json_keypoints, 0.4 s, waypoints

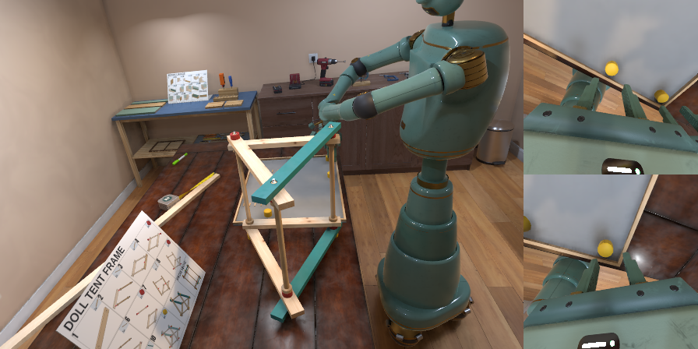R 442 -194 72, 0 0 -100, 50 -86 0, 43. L 438 -13 108, -1 0 -100, 30 -96 -1, 43. Base. Camera 495 1414 825, 16 -86 -48, -99 -12 -12
{"right": {"points": [442.4, -193.7, 191.8, 426.2, -166.5, 71.8, 458.2, -221.2, 71.9]}, "left": {"points": [438.9, -13.9, 227.9, 446.8, -43.4, 107.7, 428.2, 16.6, 108.2]}, "base": [0.0, 0.0, 0.000]}

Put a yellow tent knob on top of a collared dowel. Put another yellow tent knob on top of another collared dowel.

{"right": {"points": [441.7, -193.0, 183.2, 426.0, -165.8, 63.2, 457.8, -220.5, 63.3]}, "left": {"points": [440.8, -24.4, 183.2, 449.1, -54.4, 63.1, 432.0, 5.9, 63.2]}}
